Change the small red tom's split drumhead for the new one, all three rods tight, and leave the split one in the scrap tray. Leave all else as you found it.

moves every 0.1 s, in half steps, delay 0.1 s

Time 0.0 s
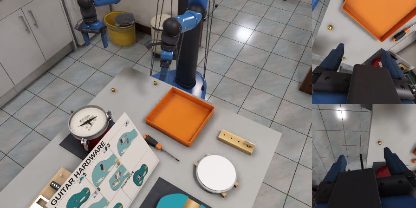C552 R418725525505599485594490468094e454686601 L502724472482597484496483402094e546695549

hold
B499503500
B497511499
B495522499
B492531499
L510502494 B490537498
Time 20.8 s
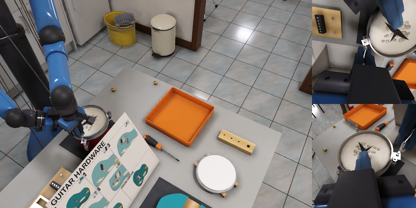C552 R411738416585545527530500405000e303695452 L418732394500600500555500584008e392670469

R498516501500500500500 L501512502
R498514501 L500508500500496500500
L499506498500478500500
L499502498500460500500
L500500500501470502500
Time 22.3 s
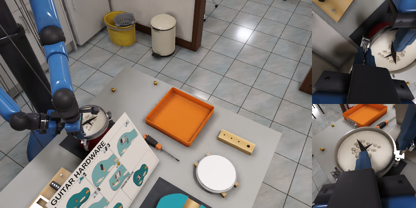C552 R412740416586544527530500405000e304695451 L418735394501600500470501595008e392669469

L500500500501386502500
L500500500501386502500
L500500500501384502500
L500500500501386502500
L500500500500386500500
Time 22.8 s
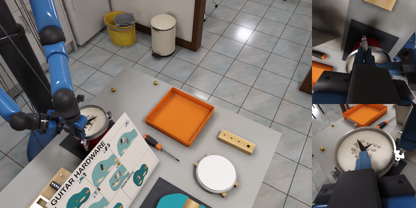C552 R412740416586544527530500405000e304695451 L418735394500600500400500507008e392669469

L500500500500386500500
L500500500501386502500
L500500500501386502500
L498500501501386502500
L498500501501386502500
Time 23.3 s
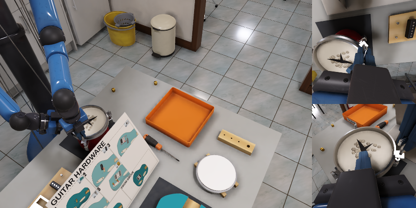C552 R412740416586544527530500405000e304695451 L418734394501600500438500421008e392669469

L498500501501384502500
L497500499500386500500
L497500499500386500500
L497500499499386503500
L499500498499386503500
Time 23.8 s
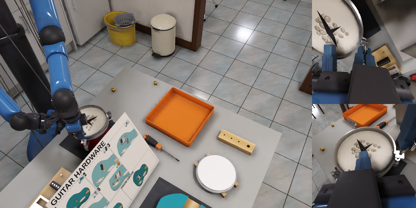C552 R412740416586544527530500405000e304695451 L418734394501600500541500409008e392669469

L499500498501386502500
L499500498500386500500
L499500498500386500500
L499500498498394501500
L499492498498434501500
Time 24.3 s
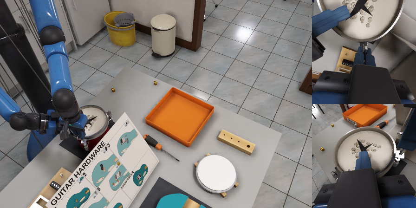C552 R412740416586544527530500405000e304695451 L418734394501600500600499493008e392669469

L499484498500484500500
L499488498501544502500
L501496497501592502500
L502500499500610500500
L502500499500614500500
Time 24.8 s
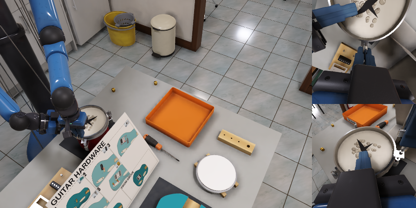C552 R411740416586544527530500405000e304695451 L418732394500600500594500466008e392669469

L502502499500614500500
L502500499500614500500
L502500499500614500500
L502500499500614500500
L502500499501614502500
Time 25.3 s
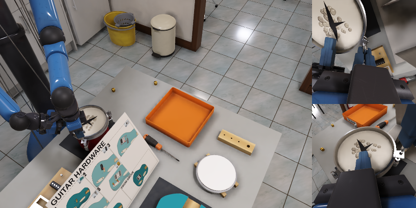C552 R411740416586544527530500405000e304695451 L418732394501600500504500400008e392669469

L502502499501614502500
L502502499500614500500
L502500499500614500500
L499500498500614500500
L501500497500614500500
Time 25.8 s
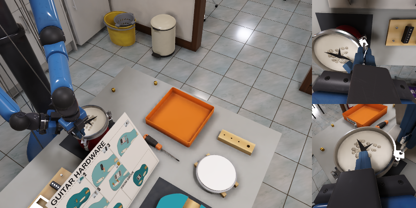C552 R411740416586544527530500405000e304695451 L418732394500600500419500441008e392669469

L502500499500614500500
L502500499500614500500
L502502499500614500500
L502502499500614500500
L502500499500616500500
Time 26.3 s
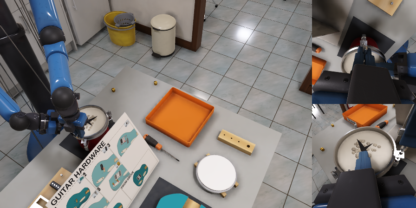C552 R411740416586544527530500405000e304695451 L418732394500600500415500553008e392669469

L499500498500616500500
L499500498500614500500
L502502499500606500500
L502506499500566500500
L502508499
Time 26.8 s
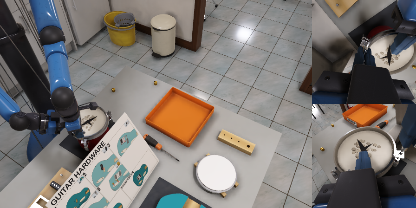C552 R411740416586544527530500405000e304695451 L418732394500600500490500600008e392669469

L502510499500504500500
L502510499
L500508500
hold
hold
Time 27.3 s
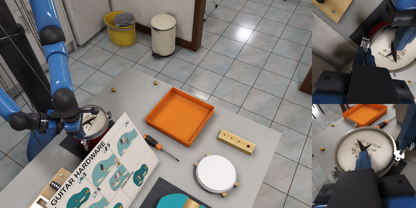C552 R412740416586544527530500405000e304695451 L418734394500600500495500600008e392669469

L499502498500452500500
L499502498500402500500
L500500500501386502500
L500500500499386503500
L500500500501386502500
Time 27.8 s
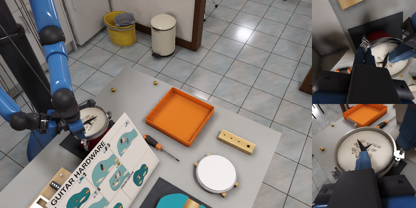C552 R412740416586544527530500405000e304695451 L418734394500600500425501566008e392669469

L499500498501386502500
L499500498500386500500
L498500501500386500500
L498500501501386502500
L500500500501386502500
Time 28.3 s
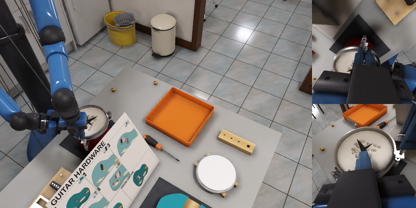C552 R412740416586544527530500405000e304695451 L418734394501600500407501464008e392669469

L498500501501386502500
L497500499499386503500
L497500499499386503500
L497500499501384502500
L497500499501384502500
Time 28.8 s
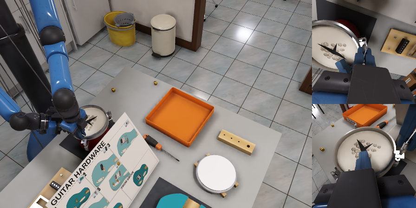C552 R412740416586544527530500405000e304695451 L418734394501600500477500403008e392669469

L497500499500386500500
L497500499500386500500
L497500499499386503500
L497500499499386503500
L497500499500386500500
